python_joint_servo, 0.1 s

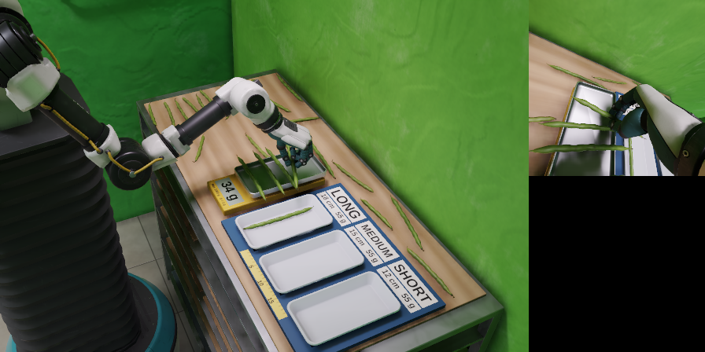R joints 25 11 90 -4 -81 23, 558 -342 96, 0 1 -100, 90 -43 0, 7, tips 15 35 125, 24 56 126, 7 57 126, -10 41 63, -21 40 57. Torso joints 428. Base. Camera -47 -1241 966, 38 66 -65, 86 -50 0
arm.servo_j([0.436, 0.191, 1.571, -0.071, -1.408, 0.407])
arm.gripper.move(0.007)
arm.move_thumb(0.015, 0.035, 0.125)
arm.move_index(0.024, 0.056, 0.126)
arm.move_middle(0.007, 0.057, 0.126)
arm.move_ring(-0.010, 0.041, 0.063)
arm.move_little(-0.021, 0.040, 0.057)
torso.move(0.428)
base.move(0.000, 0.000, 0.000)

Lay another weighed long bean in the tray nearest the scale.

arm.servo_j([0.414, 0.202, 1.581, -0.214, -1.488, 0.661])
arm.gripper.move(0.000)
arm.move_thumb(0.015, 0.040, 0.124)
arm.move_index(0.023, 0.053, 0.125)
arm.move_middle(0.006, 0.056, 0.125)
